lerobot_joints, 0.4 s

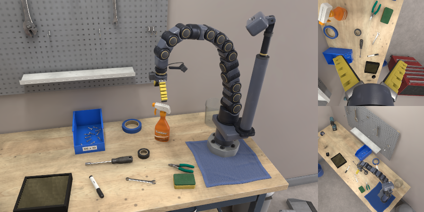R joints -12 6 -1 15 2 33 13, 379 92 423, 0 0 -100, 0 100 0, 88. Camera 617 1021 972, -21 -82 -53, -97 23 3
{"j1.pos": -11.9, "j2.pos": 6.4, "j3.pos": -1.1, "j4.pos": 15.4, "j5.pos": 2.0, "j6.pos": 33.1, "j7.pos": 12.9, "grip.pos": 100}

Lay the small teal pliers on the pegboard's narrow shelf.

{"j1.pos": -12.4, "j2.pos": 5.2, "j3.pos": -2.2, "j4.pos": 20.2, "j5.pos": 4.0, "j6.pos": 28.3, "j7.pos": 17.8, "grip.pos": 89}
